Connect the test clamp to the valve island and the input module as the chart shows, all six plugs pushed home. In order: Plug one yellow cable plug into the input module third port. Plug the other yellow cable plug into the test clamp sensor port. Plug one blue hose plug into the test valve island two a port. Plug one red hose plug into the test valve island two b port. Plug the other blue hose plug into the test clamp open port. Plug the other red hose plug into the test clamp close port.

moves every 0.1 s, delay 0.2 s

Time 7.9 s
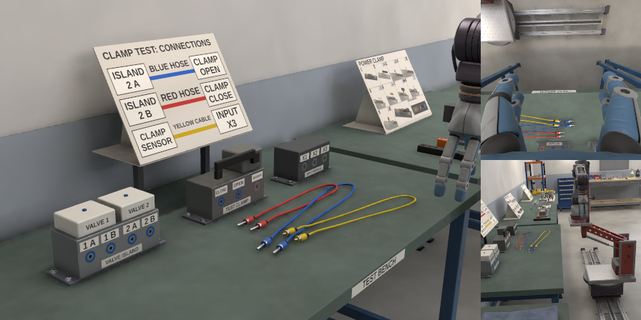C518 R603594515500600500436500423126t518426647i518574647m482574647r482426647e666519585

hold
B500503501
B500511503
B500523507
B500534511
B500544514
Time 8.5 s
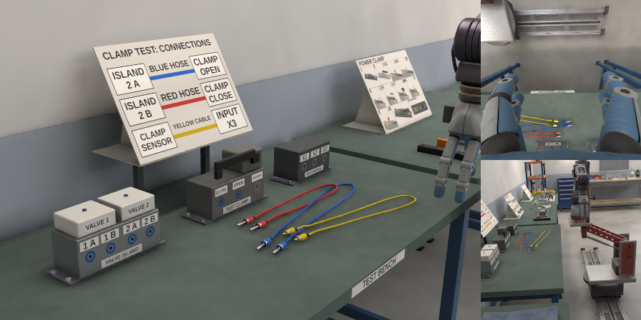C518 R601594510500600500437500422126t518426647i518574647m482574647r482426647e663519581

B501553516
B502560518
B503564519
B504567520
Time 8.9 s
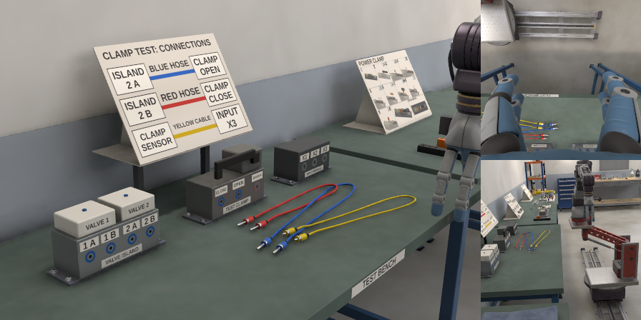C518 R592594486500600500441500420126t518426647i518574647m482574647r482426647e650519559

B505568521
B505567521
B506563520
B507558518
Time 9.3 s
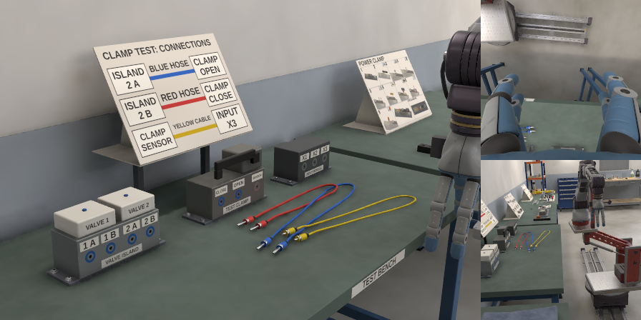C518 R580594454500600500446500416126t518426647i518574647m482574647r482426647e634519531

B507551516
B506543513
B505533510
B504522507
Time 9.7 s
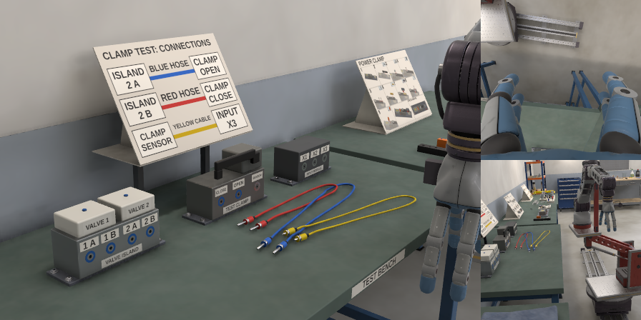C518 R571594429500600500450500414126t518426647i518574647m482574647r482426647e621519509

B502510503
hold
hold
hold
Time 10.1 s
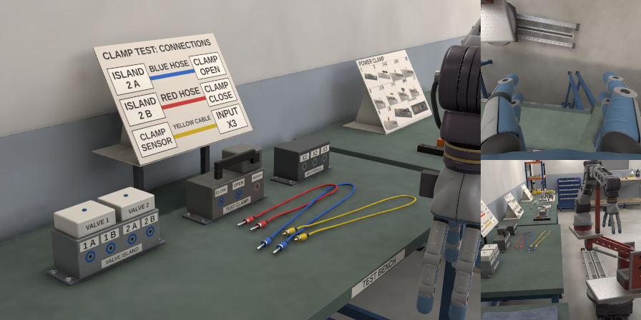C518 R568594423500600500451500413126t518426647i518574647m482574647r482426647e617519503

hold
R500500501t500501500
Rt500504500i500496500m500496500r500504500
R499500501t500507500i500493500m500493500r500507500
Rt500509500i500490500m500490500r500510500
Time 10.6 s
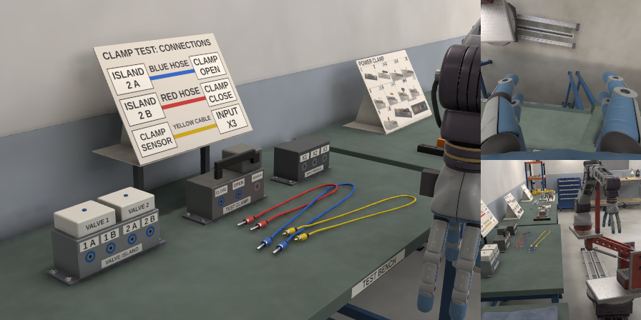C518 R568594423500600500451500413126t518426647i518574647m482574647r482426647e617519504

Rt500510500i500490500m500490500r500510500
Rt500508500i500490500m500490500r500510500
Rt500506500i500490500m500490500r500510500
Rt500505500i500489500m500489500r500511500
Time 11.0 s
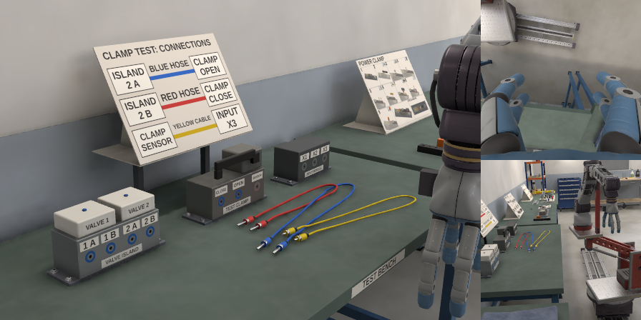C518 R568594424500600500451500413106t518439647i518561647m482561647r482439647e617519504

Rt500506500i500489500m500489500r500511500
Rt500507500i500489500m500489500r500511500
Rt500508500i500489500m500489500r500511500
Rt500508500i500489500m500489500r500511500
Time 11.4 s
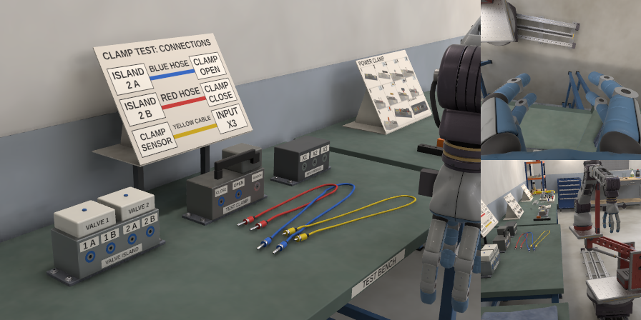C518 R568594424500600500451500413085t518447647i518548647m482548647r482452647e617519504

Rt500508500i500489500m500489500r500511500
Rt500508500i500489500m500489500r500511500
Rt500508500i500489500m500489500r500511500
Rt500509500i500488500m500488500r500512500
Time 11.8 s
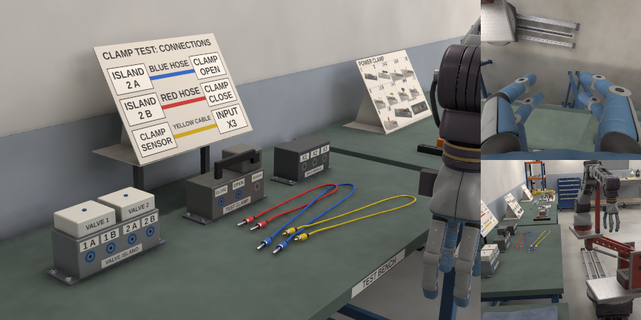C518 R568594424500600500451500413062t518457647i518535647m482535647r482465647e617519504

Rt500510500i500488500m500488500r500512500
Rt500511499i500494499m500494499r500506499
Rt500511499i500494499m500494499r500506499
Rt500511500i500495500m500495500r500505500
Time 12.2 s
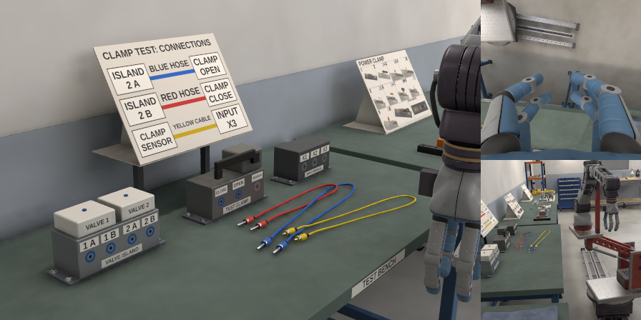C518 R568594424500600500451500413036t518469647i518521647m482521647r482479647e617519504

Rt500510500
Rt500506498i500488496m500488496r500512496
Rt500501500i500499500m500499500r500501500
R498500501500501500500t500501501
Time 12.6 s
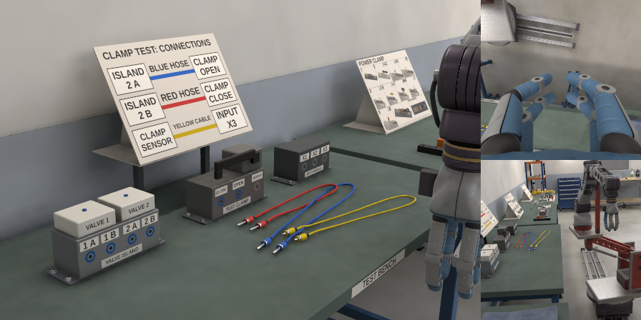C518 R568594424500600500451500413019t518481647i518516647m482516647r482484647e617519504

R491501506500502500500t500508497i500491496m500491496r500509496
R481501512500504500500t500502500i500502500m500502500r500498500
R470501520499506500500i500504501m500504501r500496501
R462502526499508501500
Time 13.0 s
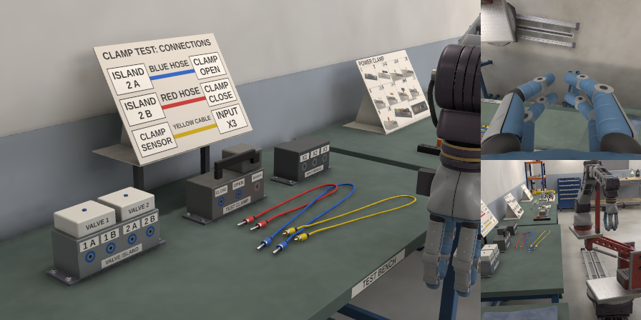C518 R566595425500600500449500414005t518488645i518508644m482508644r482492644e616519505

R455502534499509501500
R453502539499510501500
R453502544498511501500
R457502546498512502500
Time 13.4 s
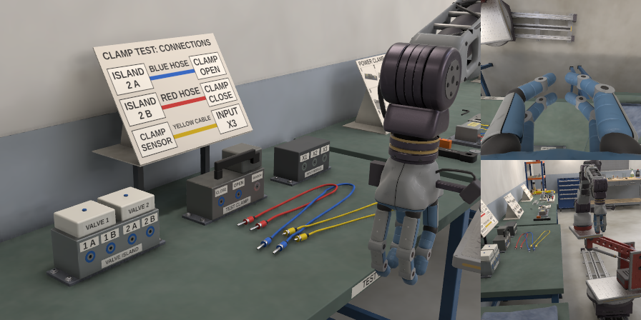C518 R549595437499600499439499421014t518485646i518515646m482515646r482485646e608518512

R461502551497512504500
R465502553497512505500
R469501556496512506500
R474503558495512507500
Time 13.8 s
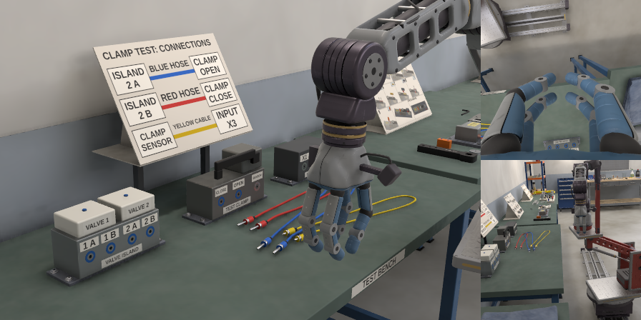C518 R531596458495600495427493432014t518485646i518515646m482515646r482485646e603513524

R482502561493513509500
R488503563492513511500
R495504564492513513500
R500505564492514514500
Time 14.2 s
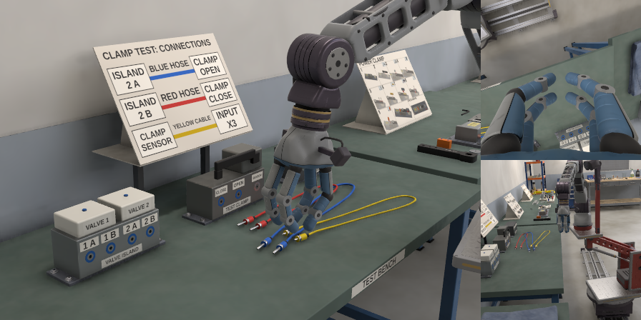C518 R522597479485598489418482446014t518485646i518515646m482515646r482485646e606505535

R506506564491515515500
R508507564491515515500
R510508563492515515500
R511509563493515514500
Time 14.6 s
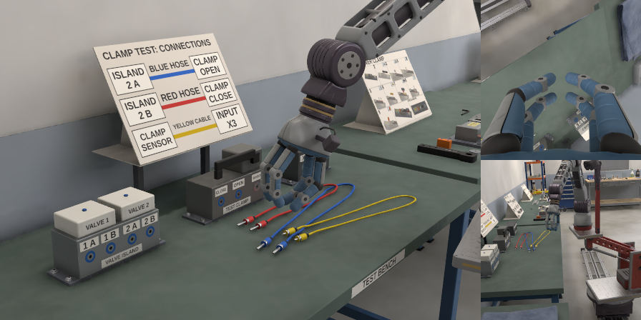C518 R521600509460590482415456470014t518485646i518515646m482515646r482485646e621492555

R513510562493516513500
R513512562493517512500
R515514561492517511500
R515516559490516509500
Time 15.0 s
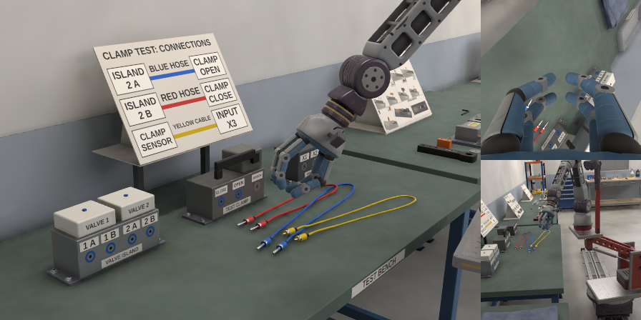C518 R525603535439578484422438495014t518485646i518515646m482515646r482485646e630489564

R514516550487514504500
R511516541485512500500
R507517537483512497500
R504519535482511495500
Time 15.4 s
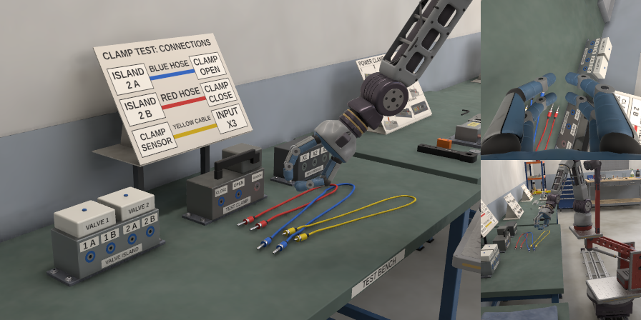C518 R531608556429569486430432519014t518485646i518515646m482515646r482485646e631488568

R502520533481510493500
R501521531481509492500
R499522529479508491500
R498522527477506491500
